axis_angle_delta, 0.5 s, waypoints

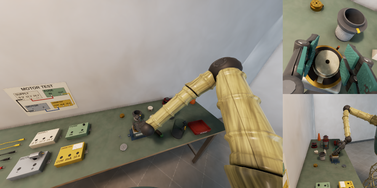R 657 -7 976, 70 25 -66, 34 -94 0, 50. Base. Camera 139 -6 1619, 83 -5 -55, -6 -100 0

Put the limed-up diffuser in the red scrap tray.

position: 0.2 -2.7 4.2; rotation: -0.07 0.04 -1.00 2.5; gripper: 4.0
base: 0.0 0.0 0.0
